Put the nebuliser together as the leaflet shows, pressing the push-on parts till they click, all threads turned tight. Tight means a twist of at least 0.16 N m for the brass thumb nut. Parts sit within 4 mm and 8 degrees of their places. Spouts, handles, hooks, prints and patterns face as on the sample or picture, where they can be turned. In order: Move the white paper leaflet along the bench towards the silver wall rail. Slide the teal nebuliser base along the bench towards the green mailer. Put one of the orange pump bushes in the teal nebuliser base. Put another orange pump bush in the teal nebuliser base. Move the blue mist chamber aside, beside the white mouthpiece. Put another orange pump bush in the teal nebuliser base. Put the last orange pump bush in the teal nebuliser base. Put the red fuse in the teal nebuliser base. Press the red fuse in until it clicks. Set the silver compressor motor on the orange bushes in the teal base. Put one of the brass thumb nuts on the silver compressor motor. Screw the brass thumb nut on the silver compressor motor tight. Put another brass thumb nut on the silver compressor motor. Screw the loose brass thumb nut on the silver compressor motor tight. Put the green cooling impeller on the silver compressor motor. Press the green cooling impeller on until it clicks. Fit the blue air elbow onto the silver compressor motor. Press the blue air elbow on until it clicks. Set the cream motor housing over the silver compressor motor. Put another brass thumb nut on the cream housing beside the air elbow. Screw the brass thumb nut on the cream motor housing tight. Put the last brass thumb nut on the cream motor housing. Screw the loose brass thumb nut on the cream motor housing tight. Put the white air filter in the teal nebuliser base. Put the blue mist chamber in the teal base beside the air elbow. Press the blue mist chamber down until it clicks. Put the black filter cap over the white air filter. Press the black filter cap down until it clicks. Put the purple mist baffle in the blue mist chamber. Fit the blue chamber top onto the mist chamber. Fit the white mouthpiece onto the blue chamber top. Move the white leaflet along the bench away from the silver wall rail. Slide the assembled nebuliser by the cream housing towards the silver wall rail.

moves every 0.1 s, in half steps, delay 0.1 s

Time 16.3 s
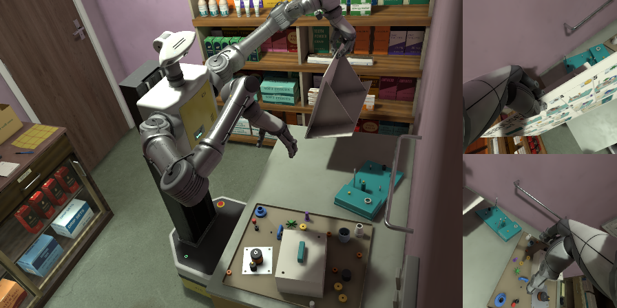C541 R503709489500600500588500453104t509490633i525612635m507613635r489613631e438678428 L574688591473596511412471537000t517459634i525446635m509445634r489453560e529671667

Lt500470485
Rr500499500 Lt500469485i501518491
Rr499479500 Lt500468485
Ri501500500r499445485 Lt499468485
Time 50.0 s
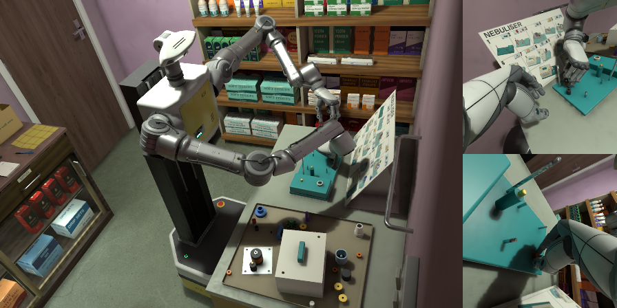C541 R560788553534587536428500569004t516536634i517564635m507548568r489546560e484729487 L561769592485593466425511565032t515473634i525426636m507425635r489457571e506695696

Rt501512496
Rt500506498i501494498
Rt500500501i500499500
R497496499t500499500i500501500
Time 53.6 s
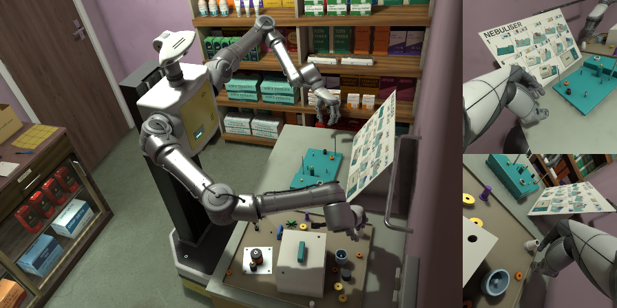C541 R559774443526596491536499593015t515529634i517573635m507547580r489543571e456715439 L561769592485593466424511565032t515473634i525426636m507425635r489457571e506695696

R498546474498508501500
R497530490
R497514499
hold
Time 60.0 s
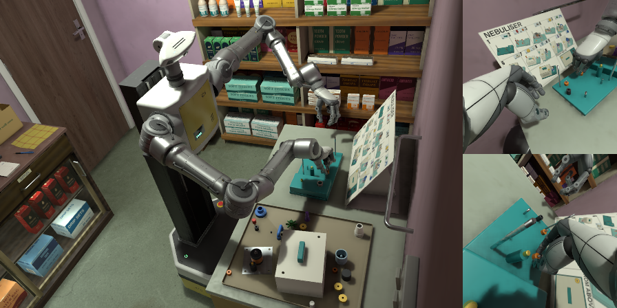C541 R552788534523597488547500588004t516536634i517564635m507548570r489546562e467730455 L561769592485593466425511565032t515473634i525426636m507425635r489457571e506695696

Rm500500501r500500501
Rt500499500i500501500
Rt500499500i500501500
Rt500497500i500504500
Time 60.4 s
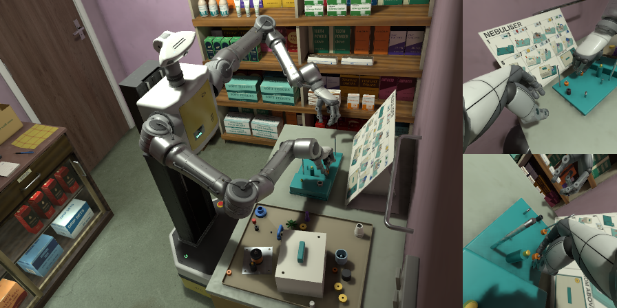C541 R551788534523597488547500588007t516534634i517565635m507548570r489546563e467730455 L561769592485593466425511565032t515473634i525426636m507425635r489457571e506695696

Rt499495500i499508500m500500502r500499502
Ri499509500m499501504r500498505
Rt500498500i499507500m499500505r500499506
R497494499m499501504r500499505
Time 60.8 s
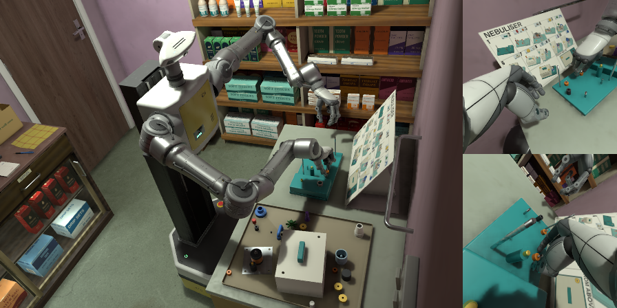C541 R551788534523597488547500588016t515529634i517573635m507548573r489544566e467730455 L561769592485593466425511565032t515473634i525426636m507425635r489457571e506695696

R498482496t500496500i500503500m500500502r500500504
R498466492t499493500i500505500m500500502
R496456478501502502500t499490500i500508500m500500502
R494454461502504504500t499492500m500500502
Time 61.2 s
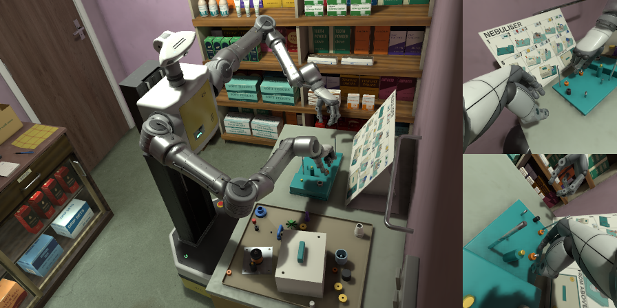C541 R552783533523597488547500588023t514524634i517578635m507548577r489544571e468728454 L561769592485593466425511565032t515473634i525426636m507425635r489457571e506695696

R493456436503504505500m500500502e481454462
R492460421503506505500m500499503e474454457
R493464405503508505500m500499502
R493470394504508507500
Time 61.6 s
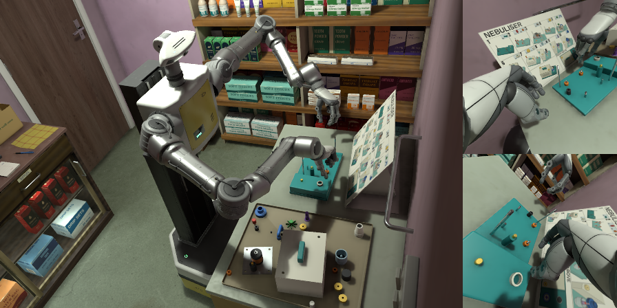C541 R550775519519597489550500586031t513518634i516583635m507548580r489544571e464719447 L561769592485593466425511565032t515473634i525426636m507425635r489457571e506695696

R491476391505508506500
R490480389505508506500
R491484391504508507500
R493486390504508507500
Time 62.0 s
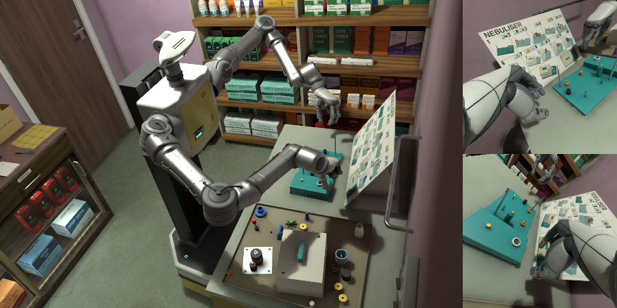C541 R549771497515599491555499584032t513518634i516583635m507547580r489544571e454713437 L561769592485593466425511565032t515473634i525426636m507425635r489457571e506695696

R493490390504508507500
R492492388504510507500e472486480
R492492388504510507500e477488485
R491494386504508507500e483492488
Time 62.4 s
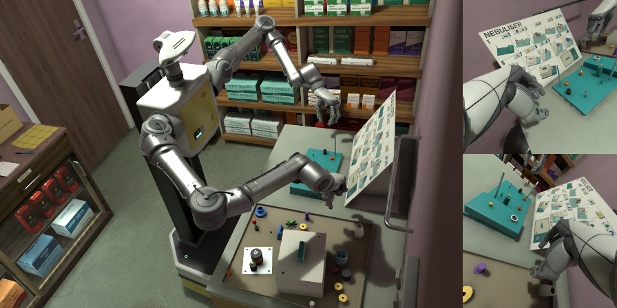C541 R548769474509599493560500580032t513518634i516583635m507547580r489544571e447710432 L561769592485593466425511565032t515473634i525426636m507425635r489457571e506695696

R490498389505508506500e489496492
R492500388505510506500
R491502391505510506500
R489506392504508507500
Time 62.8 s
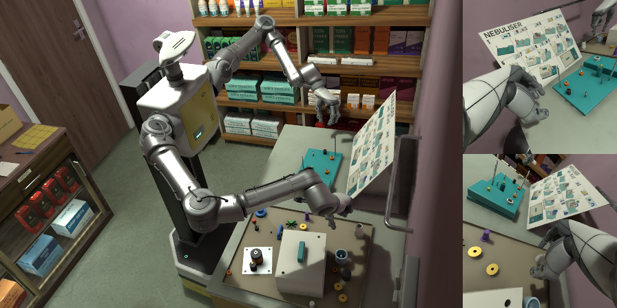C541 R546769455505600497564499577032t513518634i516583635m507547580r489544571e443709429 L561768592485593466425511565032t515473634i525426636m507425635r489457571e506695696

R490508402503506505500
R493510419502506504500
R496516442502506504500
R497522462
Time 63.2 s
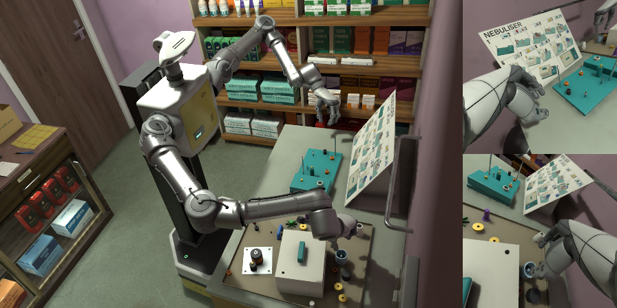C541 R545771433501600500568499573032t513518634i516583635m507547580r489544571e444711430 L561769592485593466424511565032t515473634i525426636m507425635r489457571e506695696

R496528482
R497530495
R497520499
hold
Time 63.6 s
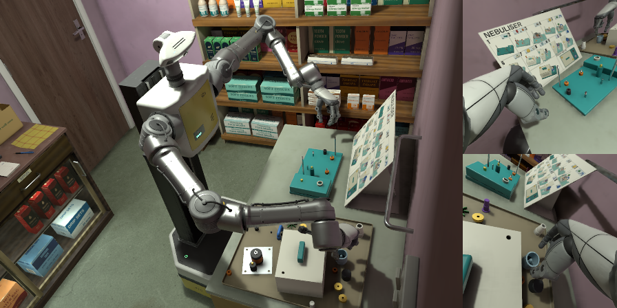C541 R544777430500600500569500572032t513518634i516583635m507547580r489544571e446714432 L561769592485593466425511565032t515473634i525426636m507425635r489457571e506695696

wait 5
R498498501
hold
hold
R496514502
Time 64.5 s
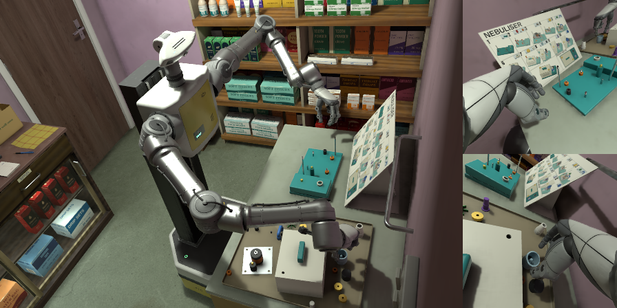C541 R545777430500600500569500572032t513518634i516583635m507547580r489544571e446714432 L561769592485593466425511565032t515473634i525426636m507425635r489457571e506695696

R497526504t500502500i500499500e509510509
R498532501t501505500i500496500
R498522501
R496514500t501504500i500496500
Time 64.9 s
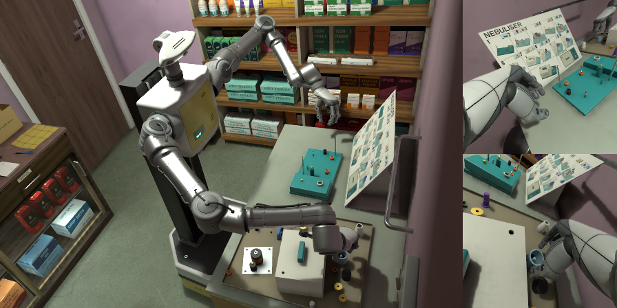C541 R545782430500600500569500572028t514521634i516581635m507547580r489544571e447716433 L561769592485593466425511565032t515473634i525426636m507425635r489457571e506695696

Rt501504500i500496500
Ri500496500
Rt501503500i500496500
Rt500505499i500495499m500500499
Rt501510498i501490498m500500496r500500497
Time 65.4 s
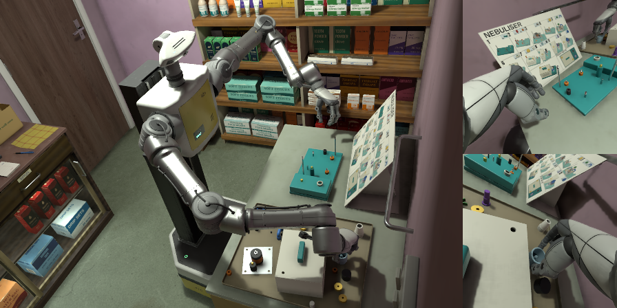C541 R545784430500600500569500572022t514524634i517577635m507547580r489544571e447717433 L561769592485593466425511565032t515473634i525426636m507425635r489457571e506695696

R498496501t501509498i501492498
R498488505t501510498i501491498m500500497r500500497
R499478512t501510498i501490498m500500497r500500497
R501474529t501510498m500500497r500500497
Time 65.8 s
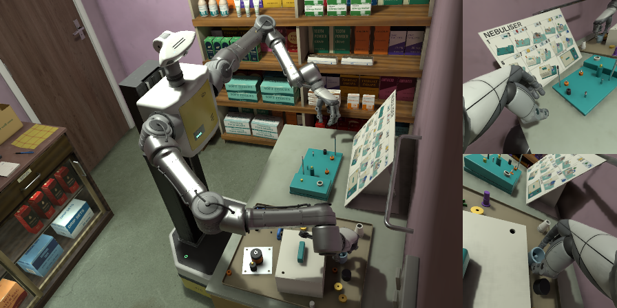C541 R545782431500600500569500572020t515526634i517576635m507547576r489544568e447717433 L561769592485593466425511565032t515473634i525426636m507425635r489457571e506695696

R503478547t500510498m500500497r500500497
R507486568t500510498i501489498m500500497r500501497
R510494580t500511498m500500497r500501497e508494503
R511502577t500511498m500500497r500501497
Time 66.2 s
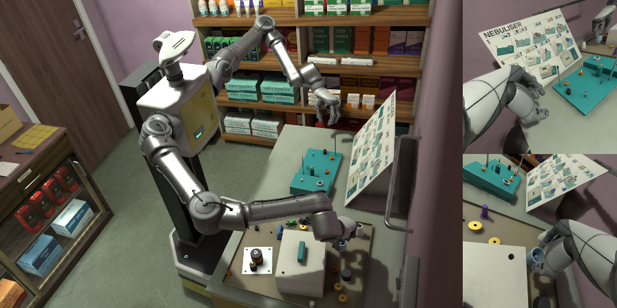C541 R546779439500600500569500572020t515526634i517576635m507547572r489544564e445715432 L561769592485593466425511565032t515473634i525426636m507425635r489457571e506695696

R507510564502500499500t500512498i501489498m500500497
R503518543t500513497i501488497m500501498r500501498
R501520524t501513497i502487497m500501498
R498516510t500513497m500501499r499501499
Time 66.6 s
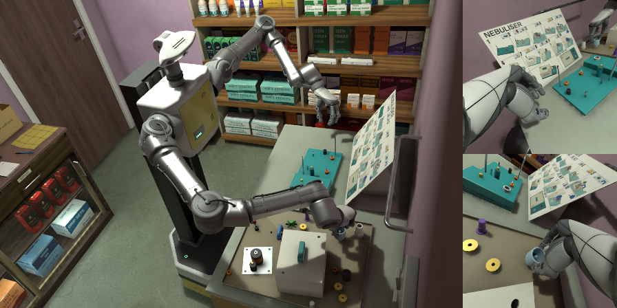C541 R548782453500600500569500572020t515526634i516576635m507548569r489546561e447715432 L561769592485593466425511565032t515473634i525426636m507425635r489457571e506695696

R496510502t500510498i501490498r500501500
Rt500503499i500497499r500500501
Rt500499500i499500500m500499501
R497498499i500501500r500499500
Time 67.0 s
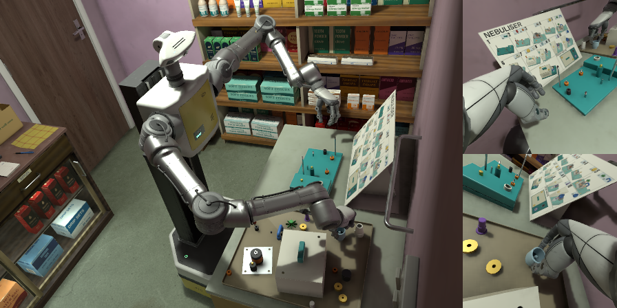C541 R548784454500600500569500572021t514525634i516577635m507548568r489546561e447717433 L561769592485593466425511565032t515473634i525426636m507425635r489457571e506695696

Rt500499500
Ri500501500
Rt500497500i500503500
Rt499493500i500506500m500500503r500499503
Rt499494500m500500506r500499506
Ri500503500m500500507r500499507
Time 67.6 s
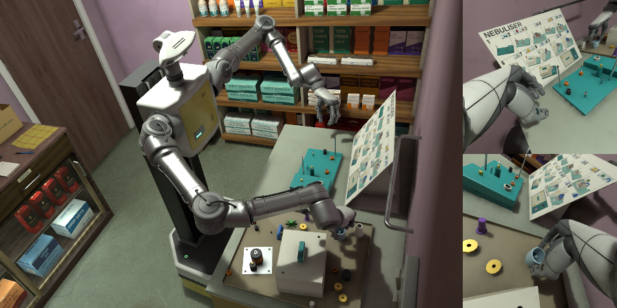C541 R548784454500600500569500572029t514520634i516582635m507547570r489545562e447717433 L561769592485593466425511565032t515473634i525426636m507425635r489457571e506695696

Rm500500507r500499506
R495498498500502500500m500500505r500499505 L496498497
R488498495m500500504 L495498494500502500500 B501500503
R478498486500504500500 L491498487500504500500 B503500508
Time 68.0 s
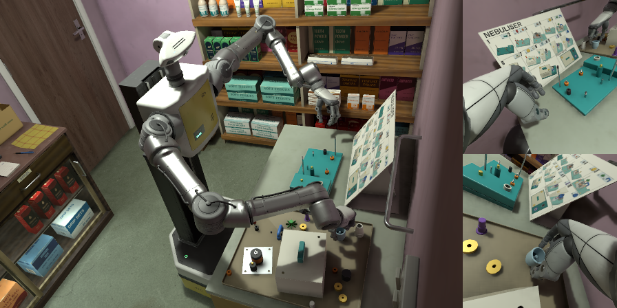C541 R548784453500600500569500572032t513518634i516584635m507547578r489543569e447717433 L561769592485593466424511565032t515473634i525426636m507425635r489457571e506695696

R466498481500504500500 L489498477500506500500 B506500513
R457500474500506500500 L488498470500506500500 B508500516
R452500472500508500500 L488498466500508500500 B509500519
R449498470500508500500 L486498465500508500500 B509500520
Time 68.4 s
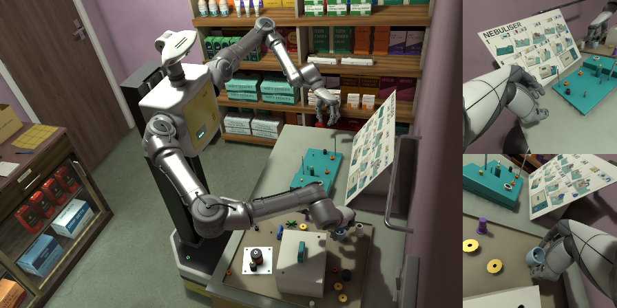C541 R548784453500600500569500572032t513518634i516584635m507547580r489543571e447716429 L561768592484593466425511565032t515473634i525426636m507425635r489457571e506698697

R449498472500508500500e457488475 L484496468500508500500 B509500519
R454496474500506500500 L486498471500506500500 B508501517
R464498480500504500500 L489498478500504500500 B507501514
R476498488 L492500486 B504500509
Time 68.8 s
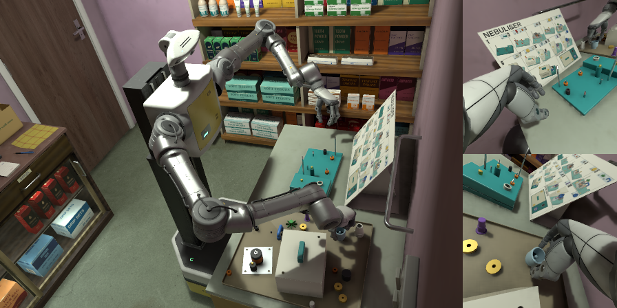C541 R548784453500600500570500572032t513518634i516584635m507547580r489543571e448714424 L561768592484593466425511565032t515473634i525426636m507425635r489457571e506702699

L496498495499502498500
hold
hold
hold
